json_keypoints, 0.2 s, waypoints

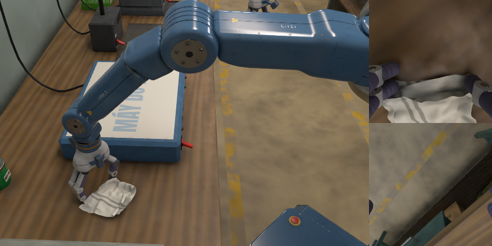R 658 -225 942, 0 0 -100, 0 100 0, 126, tips 0 -75 146, 12 74 147, -12 74 147. L 505 602 817, 0 1 -100, 4 -100 -1, 72, tips 0 46 146, 12 -42 147, -12 -44 147. Camera -88 850 1549, 55 -52 -65, -68 -73 1
{"right": {"points": [658.7, -225.4, 1061.8, 658.2, -298.4, 941.8, 658.2, -152.3, 941.8], "thumb": [0.0, -74.9, 145.6], "index": [11.5, 73.6, 146.7], "middle": [-11.5, 73.6, 146.7]}, "left": {"points": [505.3, 601.0, 937.1, 507.1, 556.3, 816.6, 503.4, 648.3, 817.7], "thumb": [0.0, 46.4, 145.8], "index": [11.5, -41.5, 146.5], "middle": [-11.5, -44.0, 146.6]}}

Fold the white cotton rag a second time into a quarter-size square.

{"right": {"points": [659.1, -225.1, 1061.9, 658.8, -298.2, 941.9, 658.8, -152.1, 941.9]}, "left": {"points": [505.4, 600.4, 948.4, 506.8, 573.1, 827.9, 504.7, 631.9, 829.0], "thumb": [0.0, 23.4, 142.8], "index": [11.5, -25.5, 144.5], "middle": [-11.5, -27.0, 144.6]}}
